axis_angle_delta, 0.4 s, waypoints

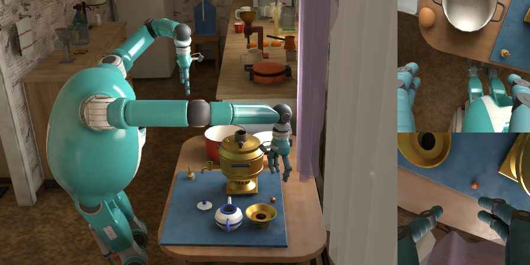R 639 -280 156, -2 -1 -100, -28 96 0, 51, tips 0 -40 146, 12 29 147, -12 29 147. L 348 205 351, 1 0 -100, 0 -100 0, 126, tips 0 75 145, 12 -74 147, -12 -74 147. Camera 232 -1825 1085, 7 90 -43, 99 -10 -6

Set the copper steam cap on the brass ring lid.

right position: -0.7 0.9 -8.3; rotation: 0.04 -0.05 1.00 9.1; gripper: 3.5; thumb: 0.0 1.1 0.0; index: 0.0 -0.5 -0.1; middle: 0.0 -0.6 -0.1
left position: 0.0 0.0 0.0
